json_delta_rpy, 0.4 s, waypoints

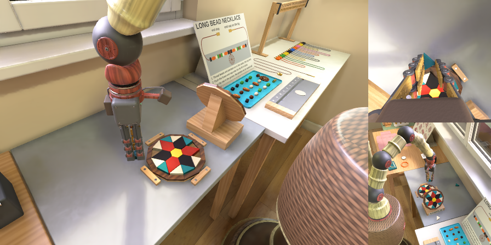R 362 495 819, 0 1 -100, 97 -26 0, 25. Camera 7 527 1202, 69 -33 -64, -39 -92 5

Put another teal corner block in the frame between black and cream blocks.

{"arm": {"position": {"x": 7.0, "y": -28.3, "z": -1.1}, "rotation": {"roll": -0.5, "pitch": -0.2, "yaw": 17.7}, "grip": 0.18}}
